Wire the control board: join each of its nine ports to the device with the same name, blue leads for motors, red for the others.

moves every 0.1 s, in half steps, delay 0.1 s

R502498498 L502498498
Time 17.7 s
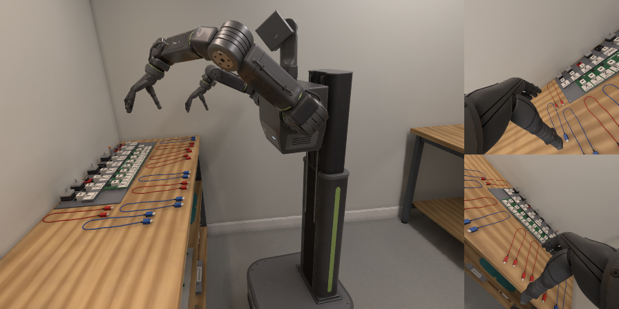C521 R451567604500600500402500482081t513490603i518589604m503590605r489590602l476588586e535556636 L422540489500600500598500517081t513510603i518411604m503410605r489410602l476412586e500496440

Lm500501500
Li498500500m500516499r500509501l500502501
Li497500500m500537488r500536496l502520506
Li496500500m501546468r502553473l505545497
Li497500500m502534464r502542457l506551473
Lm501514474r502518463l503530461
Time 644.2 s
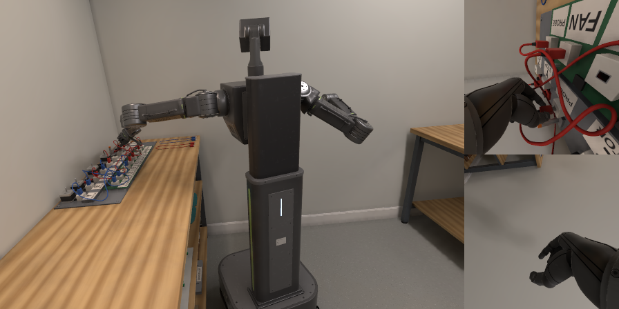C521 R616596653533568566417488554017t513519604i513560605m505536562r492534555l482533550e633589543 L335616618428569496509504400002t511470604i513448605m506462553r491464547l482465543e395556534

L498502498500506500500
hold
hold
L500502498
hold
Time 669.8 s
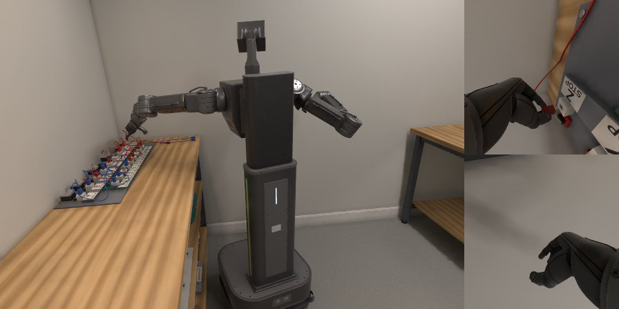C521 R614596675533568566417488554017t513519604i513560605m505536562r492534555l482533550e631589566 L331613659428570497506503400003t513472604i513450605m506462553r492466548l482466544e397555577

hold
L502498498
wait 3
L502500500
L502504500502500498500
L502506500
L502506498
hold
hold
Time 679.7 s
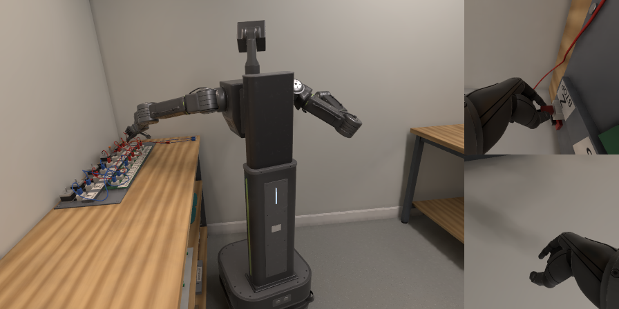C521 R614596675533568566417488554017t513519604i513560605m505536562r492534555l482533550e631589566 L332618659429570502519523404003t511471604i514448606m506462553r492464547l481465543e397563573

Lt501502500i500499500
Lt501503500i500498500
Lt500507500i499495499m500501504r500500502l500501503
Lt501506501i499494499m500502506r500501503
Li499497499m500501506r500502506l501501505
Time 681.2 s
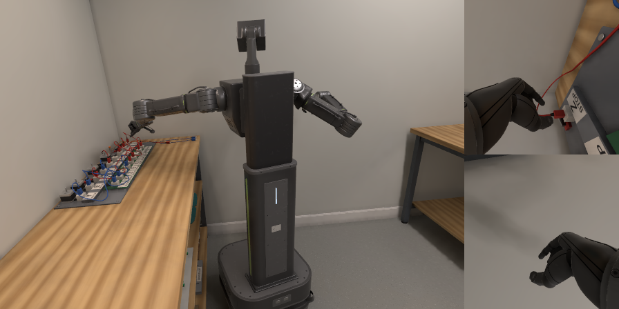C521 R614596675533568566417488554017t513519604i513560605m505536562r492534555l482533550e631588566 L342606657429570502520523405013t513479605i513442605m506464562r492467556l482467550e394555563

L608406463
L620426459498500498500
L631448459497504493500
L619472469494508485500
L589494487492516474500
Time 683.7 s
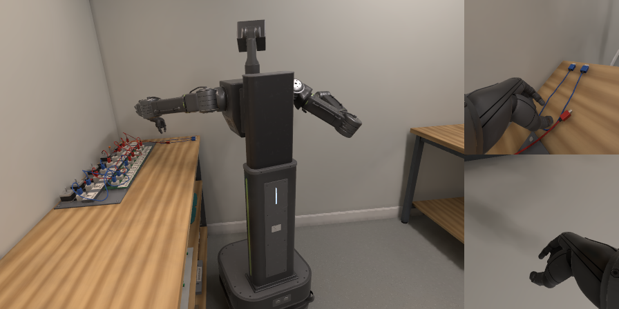C521 R614596675533568566417488554017t513519604i513560605m505536562r492534555l482533550e631589566 L386611666519598493465500406013t513479605i513442605m506464562r492467556l482467550e399558582

hold
L500504498
hold
hold
L505506497499494496500
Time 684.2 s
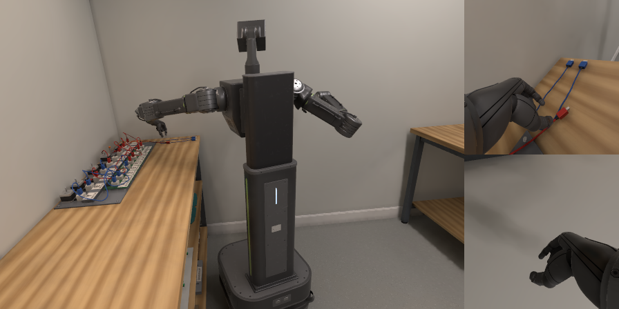C521 R614596675533568566417488554017t513519604i513560605m505536562r492534555l482533550e631589566 L386615666519598493465501406013t513479605i513442605m506464562r492467556l482467550e400561583

L507514493495490491500
L512522490494486487500
L512524490494484485500
L514530490494484485500e499510494
L516532490496484487500
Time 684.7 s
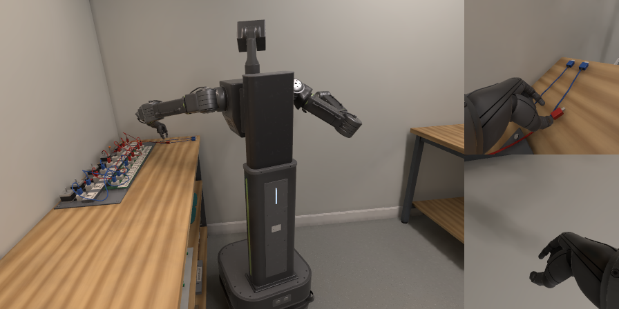C521 R614596675533568566417488554017t513519604i513560605m505536562r492534555l482533550e631589566 L388619665527596492472500404013t513479605i513442605m506464562r492467556l482467550e400562582

L515536492497490491500
L515536492
L511528496
L507516497
hold
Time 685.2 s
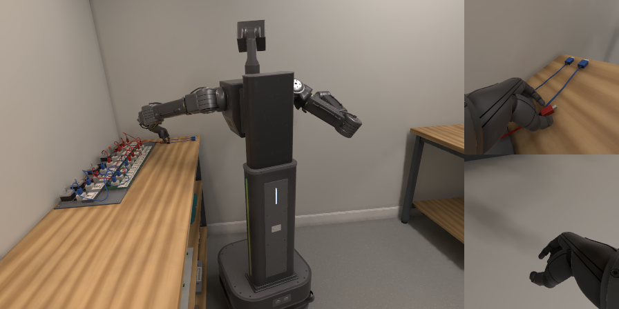C521 R614596675533568566417488554017t513519604i513560605m505536562r492534555l482533550e631589566 L390625664532595492477500403013t513479605i513442605m506464562r492467556l482467550e400565581

hold
hold
Lt500496500i500503500
Lt500494500i500505500
L502500498i500505500
Lt500495500i501505500
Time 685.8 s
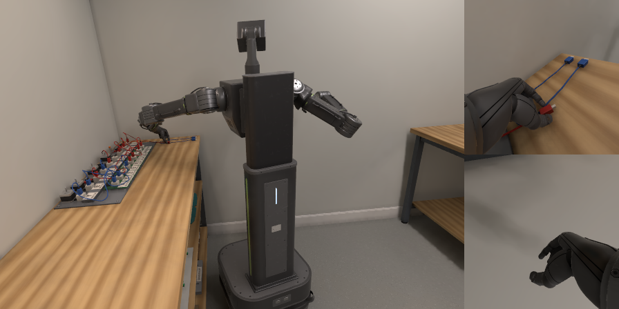C521 R614596675533568566417488554017t513519604i513560605m505536562r492534555l482533550e631589566 L391626664532595492477500403007t513475605i513445605m506464562r492467556l482467550e400565581

Lt500495500i501505500
Lt500495500i501505500
Lt500498499i500502499
Lt500494498i500506498r500499499l500500499
Lt501490496i501510496m500500498r500500498l500500498
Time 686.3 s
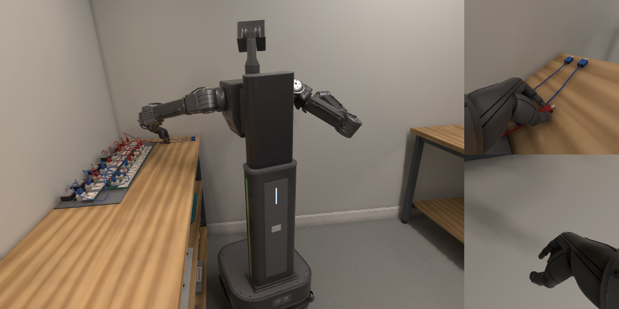C521 R614596675533568566417488554017t513519604i513560605m505536562r492534555l482533550e631589566 L391626664532595492477500403002t513471605i513450605m506464562r492466555l482467550e400565581

Lt501489496i502511496m500500497r500500497
Ll501500498
Lm500500497r500500498l501500498
Lr500500498l501500498
Lm500500497r500500498l500500498
hold
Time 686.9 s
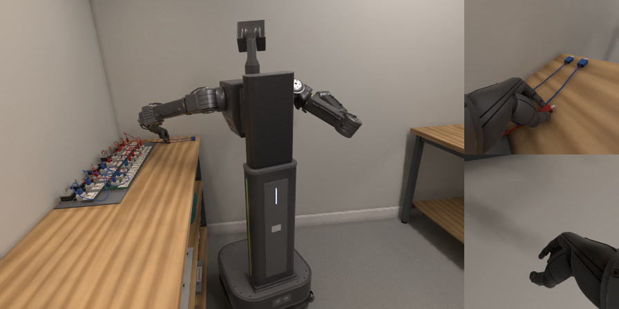C521 R614596675533568566417488554017t513519604i513560605m505536562r492534555l482533550e631589566 L391626664532595492477500403001t513470604i513450605m506464557r492467551l483467547e400565581

Lm500500497r499500498l500500498
L503496496
L511486496502498500500
L524476492504496499500m500499498r500499498l500499499
L547474484508492499500
L573478476512488498500
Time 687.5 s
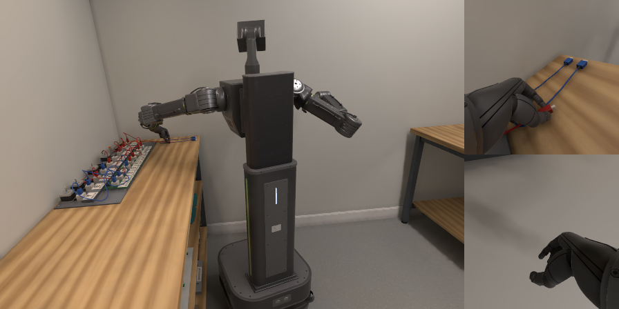C521 R614596675533568566417488554017t513519604i513560605m505536562r492534555l482533550e631589566 L392625664532595493478500402001t513470604i513450605m506463554r492467549l482467544e399565579

L592484469514486498500
L603486466517486497500
L603492468517486497500r500499499l500499499e486480439
L598496470515486496500e490478452
L586504472515488496500
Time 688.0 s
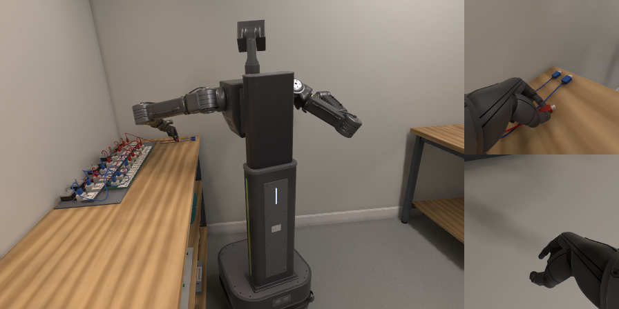C521 R614596675533568566417488554017t513519604i513560605m505536562r492534555l482533550e631589566 L408622659532595505487510401001t512470604i513450605m506462553r492466548l482466543e394561564

L576508472513490496500
L565510476511492498500r500499500
L554508481509494497500
L537504486
L522502491
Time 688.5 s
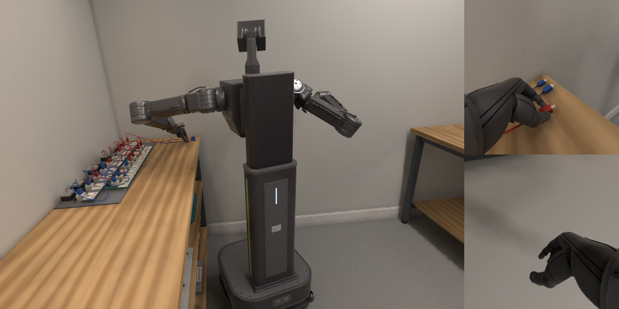C521 R614596675533568566417488554017t513519604i513560605m505536562r492534555l482533550e631589566 L424623654533593516495518402001t512470604i513450605m506462553r492464547l482465543e393558558

hold
L505500497
hold
hold
hold
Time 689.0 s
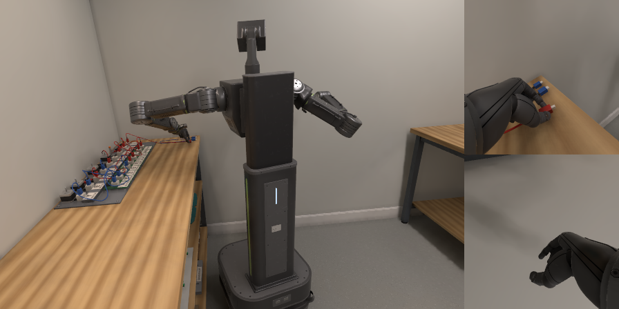C521 R614596675533568566417488554017t513519604i513560605m505536562r492534555l482533550e631589566 L426624654533593516495519402001t512470604i513450605m506462553r492464547l482465543e393558558

hold
L500504498
L500510498
L500512498
L500512498
L500508498
hold
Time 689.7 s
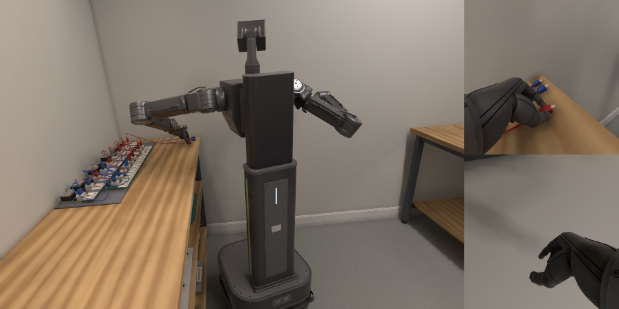C521 R614596675533568566417488554017t513519604i513560605m505536562r492534555l482533550e631589566 L426626654533593516495519402001t512470604i513450605m506462553r492464547l482465543e394559558

L500502498502498500500
hold
Lt502489497
L500498498500500500500
hold
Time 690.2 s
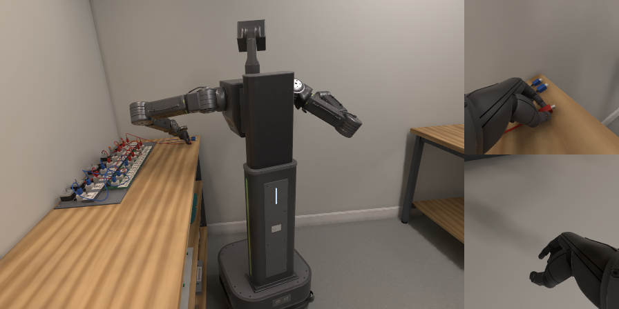C521 R614596675533568566417488554017t513519604i513560605m505536562r492534555l482533550e631589566 L426626654533593517496520402001t513470604i513450605m506462553r492464547l482465543e394559558

hold
hold
hold
Lt501495499i501505499
L501498494t499500500i500501500
L502498490t500501500i500499500
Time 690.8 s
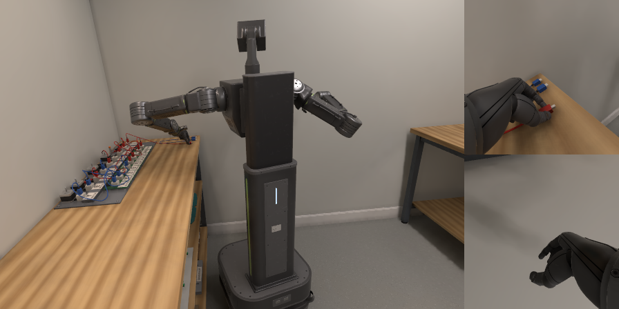C521 R614596675533568566417488554017t513519604i513560605m505536562r492534555l482533550e631589566 L426626654533593517496519402002t513470605i514450605m506462553r492464547l482465543e394559558

L500498486t500502500i500499500
L499498484i500498500
L499496482t501503500i500497500
L499494484t500507500i499494500m500501504r500500502l500500502
L501492484m500501506r500501503l500501503
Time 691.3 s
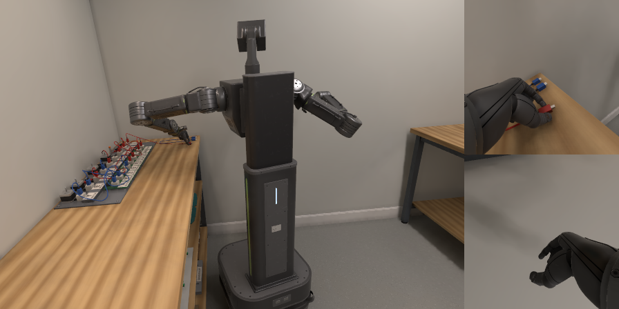C521 R614596675533568566417488554017t513519604i513560605m505536562r492534555l482533550e631589566 L426626651533593517496519402007t513474605i513446606m506463553r492464547l482465543e393559556

L500490486m500501507r500502504l501502503
L500486490m499500505r500501505l500501504
L495480493495502491500m499500504
L490476498491502482500l500500503
L484476501486504473500r500500502
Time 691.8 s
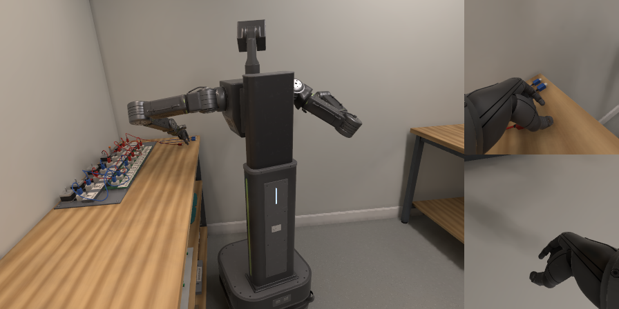C521 R614596675533568566417488554017t513519604i513560605m505536562r492534555l482533550e631589566 L425623649535592516496518402014t512479605i513442606m505464561r492466553l482467548e393558554

L477478506483504467500
L472484508482504463500
L468488511482504461500
L468492511484504463500
L470494511486504465500
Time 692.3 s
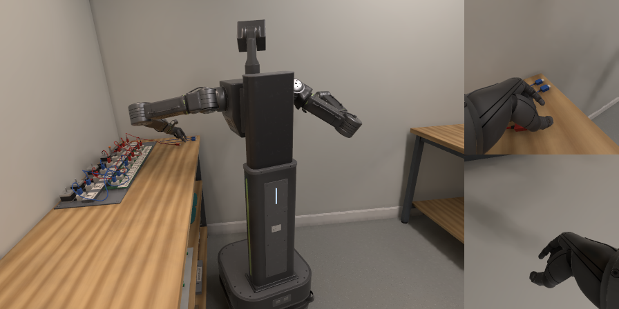C521 R614596675533568566417488554017t513519604i513560605m505536562r492534555l482533550e631589566 L420620650557582503496506400014t512479605i513442606m505464562r492466555l482467550e394560557

L474496508488504472500
L481496507489502478500
L487498504494502487500
L494498501
hold
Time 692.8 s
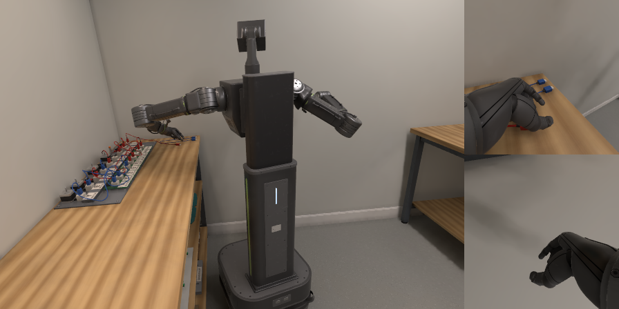C521 R614596675533568566417488554017t513519604i513560605m505536562r492534555l482533550e631589566 L417619652569573497495500400014t512479605i513442606m505464562r492466555l482467550e394563561

hold
hold
L486498502501512504500
L471498505503524509500
L456496511504536513500e512502559
L449496514503542517500
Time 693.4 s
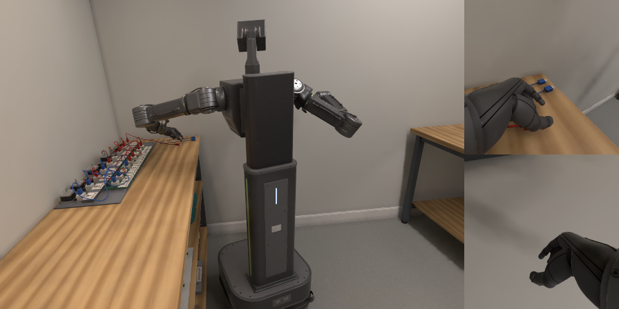C521 R614596675533568566417488554017t513519604i513560605m505536562r492534555l482533550e631589566 L415619652567574494490501401014t512479605i513442606m505464562r492466555l482467550e395564564

L449496514503542519500
L451496512503542517500
L460496510504536515500
L468498507504528511500
L481496505503518509500
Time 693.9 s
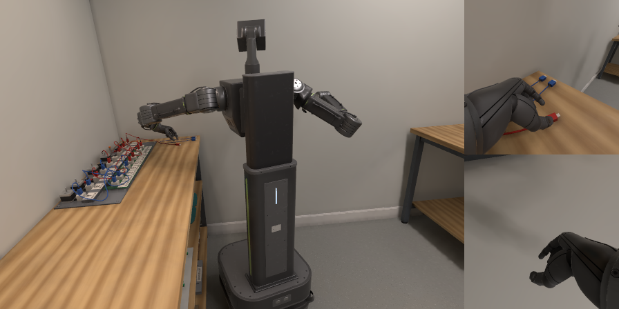C521 R614596675533568566417488554017t513519604i513560605m505536562r492534555l482533550e631588565 L404619654555581478463501407014t512479605i513442606m505464562r492466555l482467550e399565579

L490498500
hold
hold
hold
L502506498499496496500
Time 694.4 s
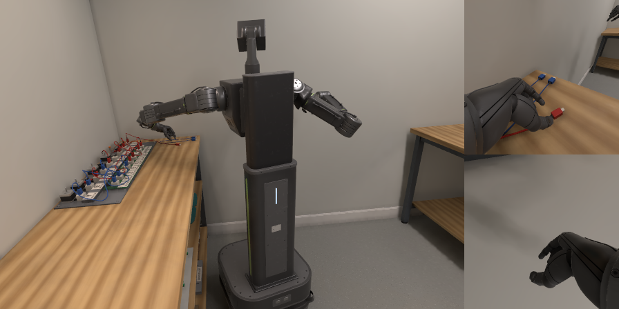C521 R614596675533568566417488554017t513519604i513560605m505536562r492534555l482533550e631588565 L402619655550583475455500411014t512479605i513442606m505464562r492466555l482467550e401565584

L503512496495490491500
L505518495494486487500
L505520495494484487500
L509522493496486487500
L513526492496486489500
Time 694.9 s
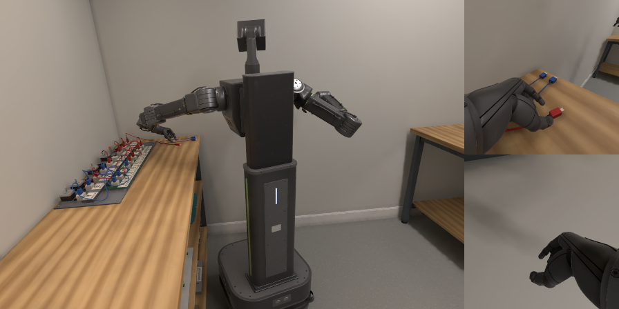C521 R614596675533568566417488554017t513519604i513560605m505536562r492534555l482533550e631588565 L402622655557579476462500408014t512479605i513442606m505464562r492466555l482467550e401567583

L518528489
L522528489499494496500
L518520491
hold
L505504497
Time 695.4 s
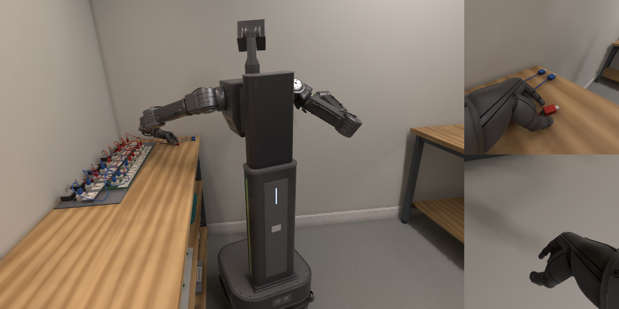C521 R614596675533568566417488554017t513519604i513560605m505536562r492534555l482533550e631588565 L406627653562576478467500406014t512479605i513442606m505464562r492466555l482467550e401570580

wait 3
L504500499t500496500i500504500
Lt500494500i500506500
L504500501i500507500
Lt500494500i501507500
Lt500494500i501507500
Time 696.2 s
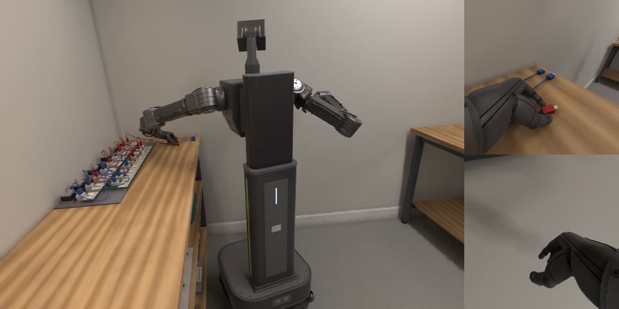C521 R614596675533568566417488554017t513519604i513560605m505536562r492534555l482533550e631588565 L407627653562576478467500406007t513475605i513447606m505464562r492466555l482467550e401570580

Lt499496500
Lt500494498i501506498
L502496498t500490496i502510496m500500498r500500498l500500498
L503480496500498500500i501510496m500500497l501500498
L501462492500494500500t500493498i501506498r500500498
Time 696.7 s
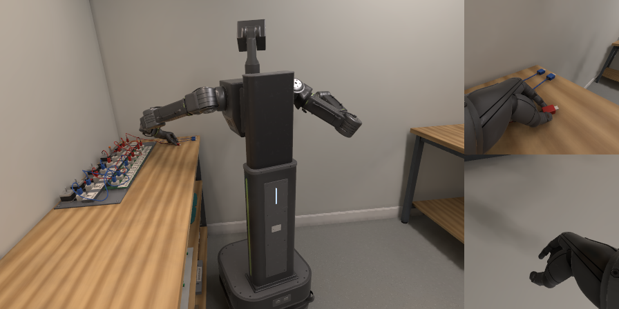C521 R614596675533568566417488554017t513519604i513560605m505536562r492534555l482533550e631588566 L407627653562576478467500406003t513473605i514451606m505464561r492466554l482467549e401570579

L500450488500486500500t500495498i500505498m500500497r500500498l501500498e473466453
L501448484500478500500r500500498e472462439
L501454484500476498500e475466441
L501462484500478498500t501494499m500500499r499499499l500499499
L500474490t501493498i501506498r499499499
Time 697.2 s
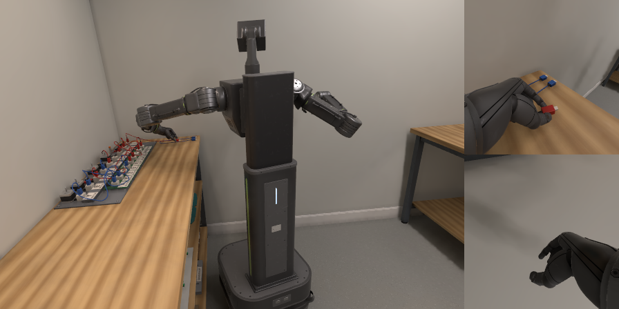C521 R614596675533568566417488554017t513519604i513560605m505536562r492534555l482533550e631588566 L407619652563576484476500403003t513473604i513450605m505464558r492466551l483467546e397564571

L501486494t501494499i501505499
hold
hold
hold
L492486488500498512500
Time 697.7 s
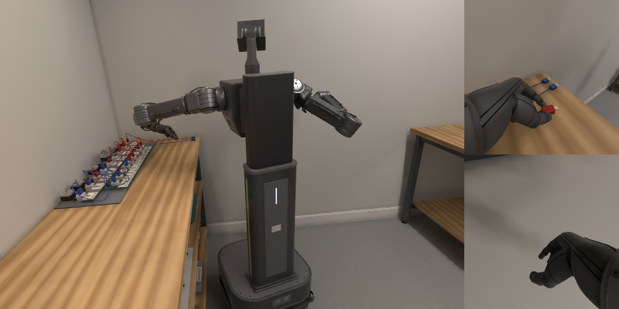C521 R614596675533568566417488554017t513519604i513560605m505536562r492534555l482533550e631588566 L407616651565575488482500402003t513473605i513450606m505463557r491465551l482466546e395562567

L484474477502496525500
L473462467502494539500
L468456460503494545500i501507498
L464454458504494549500t501493498i501508497m500500499
L464452460504494551500t501492498i501509497m500499498r500500499l500500499
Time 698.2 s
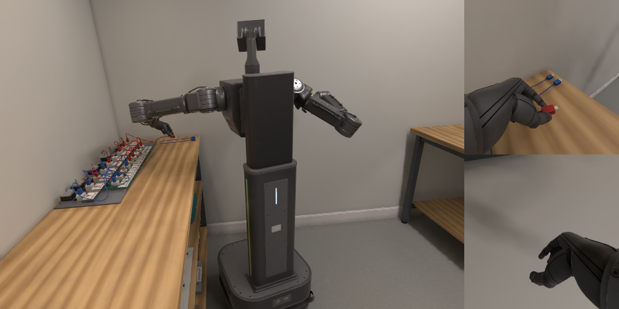C521 R614596675533568566417488554017t513519604i513560605m505536562r492534555l482533550e631588566 L401610645546588491486497401003t513473605i513450606m505463557r491465551l482466546e393555556

L464454460504494551500t501491497i501509497r500499498
L464454460504492551500t501489497i501510497m500500498l500500498
L464454458504492551500i502511496m500500498r500499498l500499498
L464454458504492551500t502489497m500500498
L464454458502494551500r500500498
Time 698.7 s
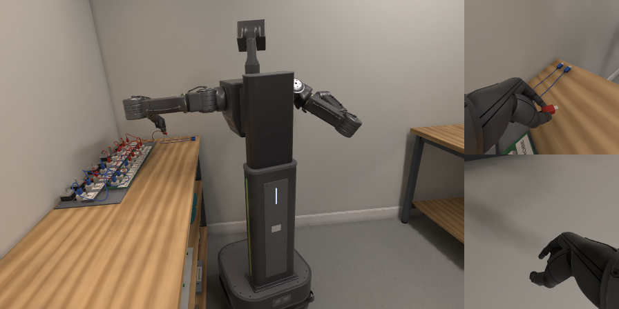C521 R614596675533568566417488554017t513519604i513560605m505536562r492534555l482533550e631588566 L394602638516599495491496400003t513472605i513451606m505463554r491464548l482465543e393551546

L464456458502494551500
L463460457502494551500
L461466455504494551500
L457476452504494551500
L454486448504494551500
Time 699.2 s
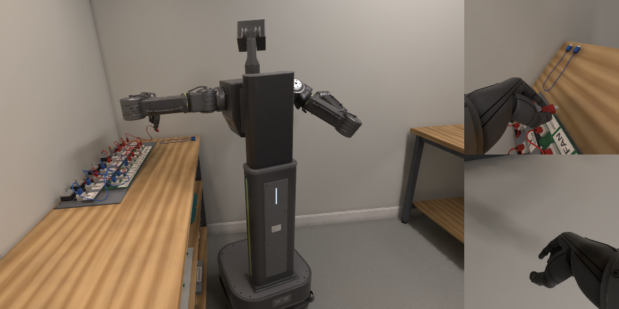C521 R614596675533568566417488554017t513519604i513560605m505536562r492534555l482533550e631588566 L385595630481598497497496400003t514473605i513451605m505463553r491464547l482465543e395548535

L450500445504492551500
L447510442502492551500t500490497i501509497m500500499r500499500
L441522438502492551500t500493498i500506498e519502446
L438530435502494551500t500495499i500505499m500500501r500500502l501500501e521504447
L438536435502494549500m500500503r500501502l501501502e520504453
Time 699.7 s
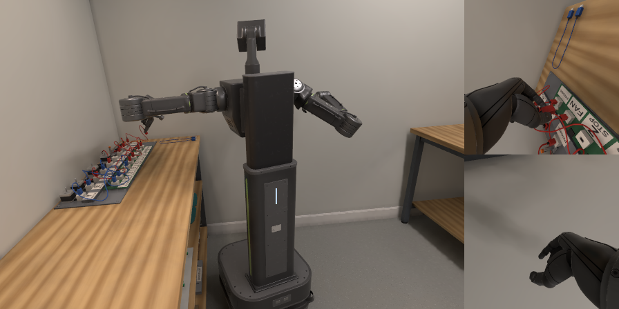C521 R614596675533568566417488554017t513519604i513560605m505536562r492534555l482533550e631589566 L373596619449586497504498400004t513473605i513450606m505463553r492464547l482465543e398547525

Re498502500 L441542439502494547500i501506498r500501502e519502461
L454554450502496539500m500500502r500501502
L465564464503496531500
L479570478501498518500t501494498l500500501
L491564490m500500501
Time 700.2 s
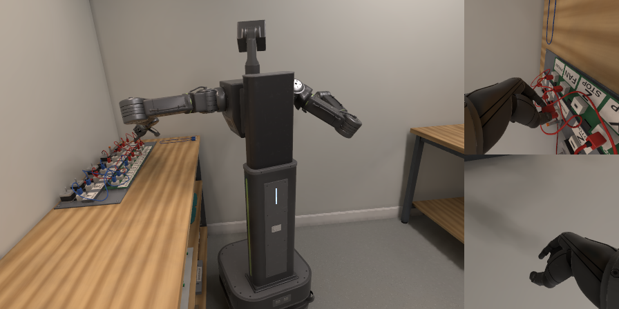C521 R614596675533568566417488554017t513519604i513560605m505536562r492534555l482533550e631589566 L362607608427568496508502400004t513473605i513450606m505463556r492465550l482466545e401548518

L499546496
L500528498
hold
hold
hold
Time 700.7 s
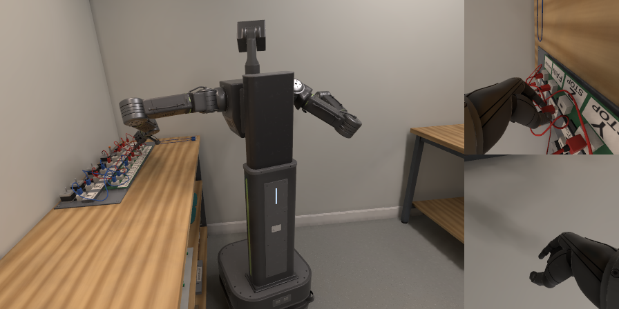C521 R614596675533568566417488554017t513519604i513560605m505536562r492534555l482533550e631589566 L361613608426567495508502400004t513473605i513450606m505463557r492465550l482466546e400549520

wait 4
L500500500
hold
hold
L500498500
hold
hold
L500502502500500502500
L499506504497502504500
L499510506
L499510504
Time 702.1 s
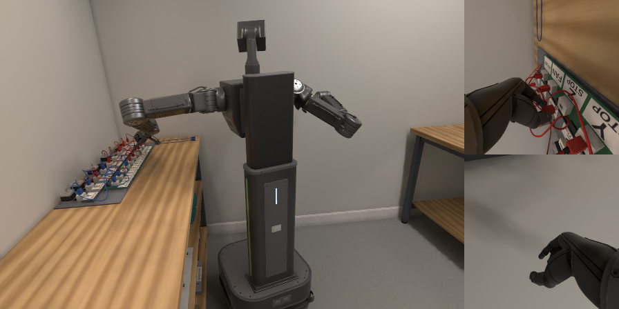C521 R614596675533568566417488554017t513519604i513560605m505536562r492534555l482533550e631589566 L361613608425566495507501400004t513473605i513450606m505463557r492465550l482466546e399549521

L500508500
hold
hold
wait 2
L500500498504498501500
L500500498508496501500
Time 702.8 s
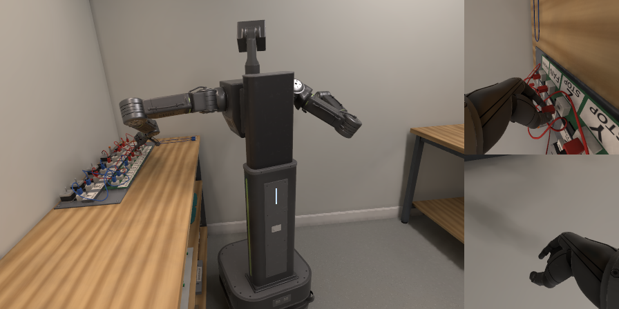C521 R614596675533568566417488554017t513519604i513560605m505536562r492534555l482533550e631589566 L361615609425566495507500400004t513473605i513450606m505463557r492465550l482466546e399550522

L501502496
L502502498
L502504498
hold
L500504498500506500500
